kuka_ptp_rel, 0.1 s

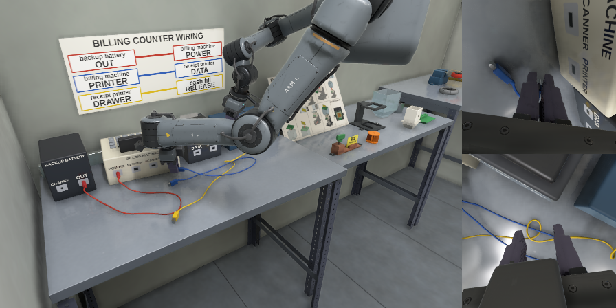R joints 66 21 -93 105 -82 -42 172, 420 -51 141, 30 1 -95, 0 -100 -1, 40. L joints 26 6 -3 61 -70 -61 -89, 552 136 45, 13 -35 -93, 32 -87 37, 9. Torso joints 588. Base. Camera 43 886 560, 32 -82 -46, -93 -36 -1

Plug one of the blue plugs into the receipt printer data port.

R: PTP_REL {A1 -1.47, A2 0.25, A3 1.01, A4 0.49, A5 1.17, A6 -2.15, A7 0.30}
L: PTP_REL {A1 0.18, A2 -0.69, A3 1.80, A4 0.88, A5 -3.37, A6 -1.21, A7 0.66}
L: GRIP(0.3)
